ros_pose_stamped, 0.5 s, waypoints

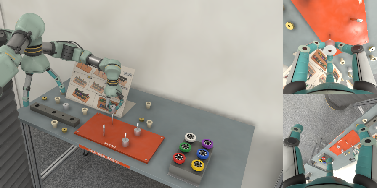R 383 15 445, 0 0 -100, 0 100 0, 142, tips 0 -82 147, 71 41 147, -71 41 147. L 520 439 133, 0 0 -100, -21 -98 0, 30, tips 0 23 146, 19 -11 146, -20 -12 146. Base. Camera 912 -731 971, -17 84 -52, 97 24 6
right_pose: {position: {x: 0.3829, y: 0.0147, z: 0.4453}, orientation: {x: -0.001, y: -1.000, z: 0.000, w: 0.002}}
right_gripper: {position: 0.1421}
right_thumb: {thumb_x: 0.0000, thumb_y: -0.0818, thumb_z: 0.1467}
right_index: {index_x: 0.0707, index_y: 0.0408, index_z: 0.1467}
right_middle: {middle_x: -0.0707, middle_y: 0.0408, middle_z: 0.1467}
left_pose: {position: {x: 0.5201, y: 0.4389, z: 0.1333}, orientation: {x: -0.994, y: 0.108, z: 0.001, w: 0.001}}
left_gripper: {position: 0.0300}
left_thumb: {thumb_x: 0.0000, thumb_y: 0.0232, thumb_z: 0.1459}
left_index: {index_x: 0.0195, index_y: -0.0115, index_z: 0.1460}
left_middle: {middle_x: -0.0200, middle_y: -0.0116, middle_z: 0.1459}
base: {forward: 0.0000, left: 0.0000, turn_left: 0.000}

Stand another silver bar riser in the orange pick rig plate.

right_pose: {position: {x: 0.3826, y: 0.0148, z: 0.4455}, orientation: {x: -0.001, y: -1.000, z: 0.000, w: 0.002}}
left_pose: {position: {x: 0.5201, y: 0.4389, z: 0.1097}, orientation: {x: -0.994, y: 0.108, z: -0.001, w: 0.002}}
left_gripper: {position: 0.0155}
left_thumb: {thumb_x: 0.0000, thumb_y: 0.0139, thumb_z: 0.1424}
left_index: {index_x: 0.0077, index_y: -0.0049, index_z: 0.1407}
left_middle: {middle_x: -0.0086, middle_y: -0.0047, middle_z: 0.1407}
base: {forward: -0.0002, left: -0.0001, turn_left: 0.000}
